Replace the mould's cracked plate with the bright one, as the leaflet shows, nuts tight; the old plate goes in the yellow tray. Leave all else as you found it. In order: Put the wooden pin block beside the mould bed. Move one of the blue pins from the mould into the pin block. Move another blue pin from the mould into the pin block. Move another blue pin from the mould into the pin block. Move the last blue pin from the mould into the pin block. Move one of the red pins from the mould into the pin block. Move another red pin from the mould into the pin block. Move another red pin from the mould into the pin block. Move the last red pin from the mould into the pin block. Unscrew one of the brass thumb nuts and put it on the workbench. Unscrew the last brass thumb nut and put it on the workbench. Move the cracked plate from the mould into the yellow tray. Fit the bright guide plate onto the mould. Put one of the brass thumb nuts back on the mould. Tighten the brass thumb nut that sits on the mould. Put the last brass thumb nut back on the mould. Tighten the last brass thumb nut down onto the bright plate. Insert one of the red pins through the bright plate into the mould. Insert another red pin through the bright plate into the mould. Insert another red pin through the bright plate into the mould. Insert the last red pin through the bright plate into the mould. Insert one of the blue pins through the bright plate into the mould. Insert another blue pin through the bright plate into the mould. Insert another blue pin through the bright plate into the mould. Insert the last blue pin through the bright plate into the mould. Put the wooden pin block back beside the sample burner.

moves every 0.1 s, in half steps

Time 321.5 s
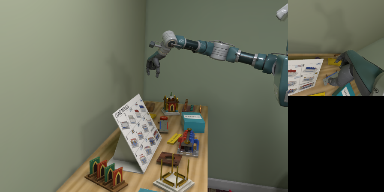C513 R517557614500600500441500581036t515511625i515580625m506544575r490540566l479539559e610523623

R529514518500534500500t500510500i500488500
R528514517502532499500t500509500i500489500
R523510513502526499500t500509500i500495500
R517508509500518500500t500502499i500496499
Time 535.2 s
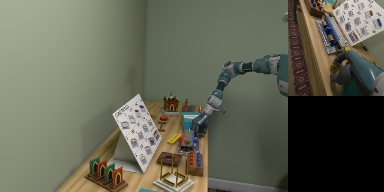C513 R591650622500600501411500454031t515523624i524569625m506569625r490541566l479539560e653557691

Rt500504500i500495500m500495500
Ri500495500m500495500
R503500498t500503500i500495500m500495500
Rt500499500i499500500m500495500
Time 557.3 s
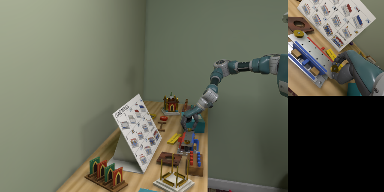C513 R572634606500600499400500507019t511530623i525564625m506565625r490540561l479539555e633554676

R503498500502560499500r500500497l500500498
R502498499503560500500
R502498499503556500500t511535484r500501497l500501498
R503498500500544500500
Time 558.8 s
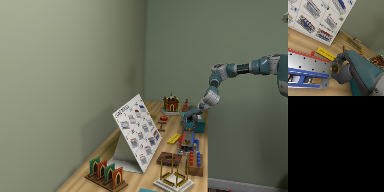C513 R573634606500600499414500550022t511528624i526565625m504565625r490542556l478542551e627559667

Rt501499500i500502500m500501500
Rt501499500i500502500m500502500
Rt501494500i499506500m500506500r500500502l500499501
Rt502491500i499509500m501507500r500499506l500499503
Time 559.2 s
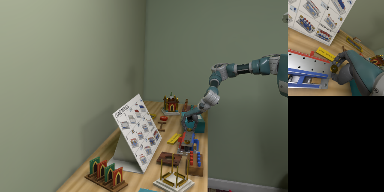C513 R573633606500600499414500551034t513522624i525572625m505571625r490541559l478541552e627559667

Rt502494500i498505500r500499504l500499503
R504498495m501503500r500500503l501498505
Rm501501500r500500502l500500503
Rt501501501l500501503
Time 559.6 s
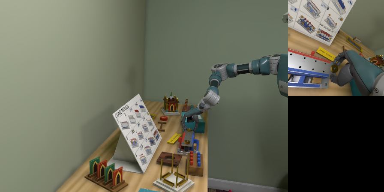C513 R573633606500600499414500551039t514520624i524573625m506573625r490540562l478540556e627559666

Rr500500502l500500502
Rr500500502l500500502
R502494499r500500502
R502482499r500500502l501500501
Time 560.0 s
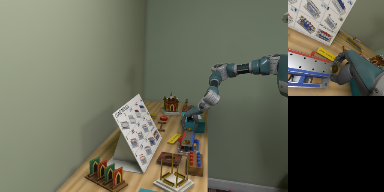C513 R573633606500600499414500551038t515521625i524573625m506573625r490540565l478540558e627559666

R500472490500496500500r500500502l501499501
R498466471500490500500
R496472452500484500500
R493486442500480500500
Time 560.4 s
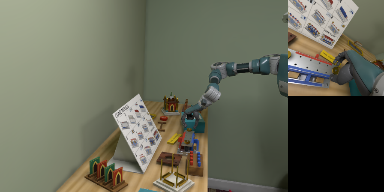C513 R572627599500600499410501543038t515521625i524573625m506573625r490540566l479539559e625556665

R494496446500482500500
R498500461500486500500
R500500477501492502500
hold
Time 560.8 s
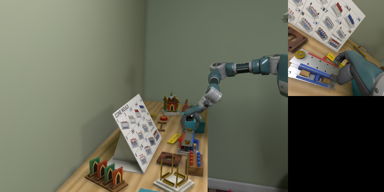C513 R571627592500600500406500535038t515521625i524573625m506573625r490540566l479539559e622556660

hold
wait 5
Rt500499500i499502501m500499500
Rt500492501i498510502m499492496
Rt500481501i496521501m499478480
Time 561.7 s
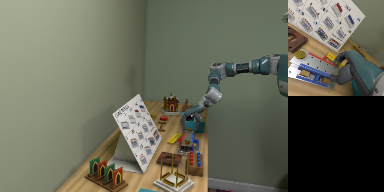C513 R571627593500600500406500535040t515519625i523577626m506571624r490540566l479539559e622556660

Rt500473499i494526498m500473461
Rt500476497i493521496m501482457
Rt500485497m501494473
Ri498504499m501498492
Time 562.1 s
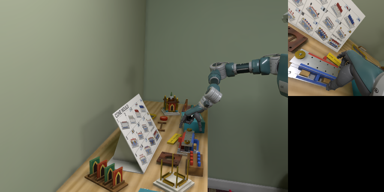C513 R571627593500600500407500535069t515490623i516605624m506544578r490540566l479539559e622556660

Rm500500497
hold
hold
R501498484500494500500t500511502i500495502m500500499
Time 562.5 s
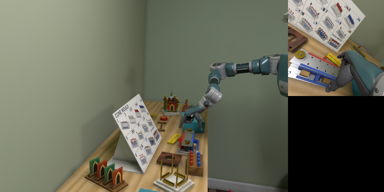C513 R571627593500600500407500535072t515488623i515606624m506544575r490540566l479539559e622556660

R498498464500488500500t500517502i500489502
R494498436500478500500t500516501i500489501
R491498416500470500500t500511500i500488500
R489496403500464500500t500510500i500490500
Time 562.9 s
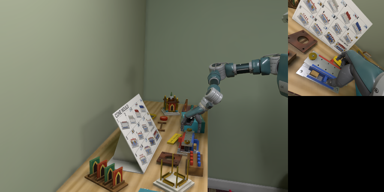C513 R570627581500600500402500522047t515506625i515592625m506544574r490540566l479539559e619556653

R488496399500464500500t500513500i500488500
R488496396500462500500t500513500i500489500
R488496396498462501500t500510500i500489500
R488496396498462501500t500509500i499488500
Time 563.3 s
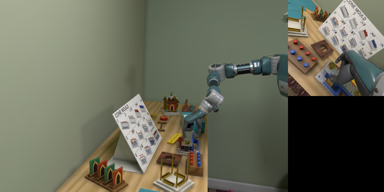C513 R567626560501600500400501495025t515520625i515577626m506544574r490540566l479539559e614556640

R488496396498462501500t500508500i500488500
R489496393498462501500t501508498i501489498m500500499r500500499l500500499
R488496396500462503500t500501500i500497500m500500501r499500500l500499500
R488496396501462502500t501505499i501494499m500499500r500500499
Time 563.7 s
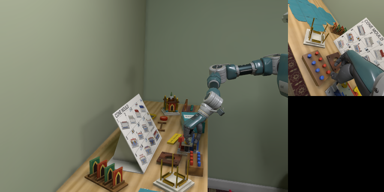C513 R564626538500600500405500468010t515529624i516565625m506544574r490540566l479539559e612556624

R489498397500464500500t502518494i503482494m500500498r500500498l500500498
R490510404498468501500t500503499i500497499m500501500r500500501l501500500e510522417
R492524423498472501500t499494502i498507502m500500501r500500501e518542431
R498536454498482501500e520554454
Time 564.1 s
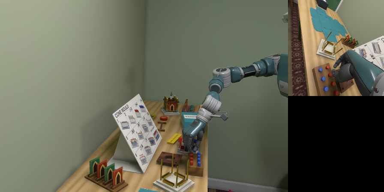C513 R561628519501600500416501446003t516534623i516560624m506544574r490540566l479539559e614560607

R499534483l500500501e519550478
R502522499e511534491
R502508503t500499500
hold
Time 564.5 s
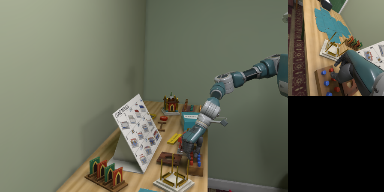C513 R561633517500600500417500444010t515529625i515565625m506543575r490540566l479539560e616566605

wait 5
R501498502
hold
R503498500
hold
R503504500
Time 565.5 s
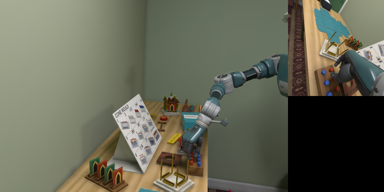C513 R561633517500600500417500444011t515528625i515565625m506543575r490540566l479539560e616566605

R500516500
R500524500
R502528499
R502524499t500506500i500495500
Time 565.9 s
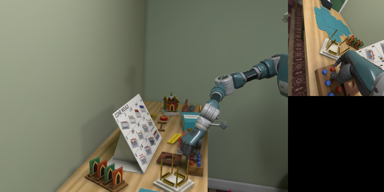C513 R561637517500600500417500444011t515528625i515565625m506543575r490540566l479539560e617568604

R503516500
Rt500506500i501495500
R503502500t500504499i500496499m500500499l500500499
Rt500507498i501492498m500500497r500500497l500500498
